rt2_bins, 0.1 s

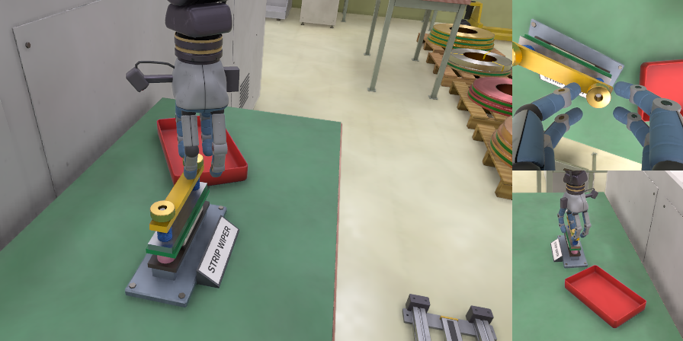R 736 -299 125, 1 1 -100, 45 -89 0, 40, tips 18 -28 147, 18 28 146, -18 28 147, -18 -28 147. Base. Camera 578 185 433, 12 -83 -54, -98 -19 6

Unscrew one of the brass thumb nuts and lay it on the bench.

0 127 130 128 128 128 87 174 128 128 128 128 128 128 128 128 128 128 128 128 128 128 128
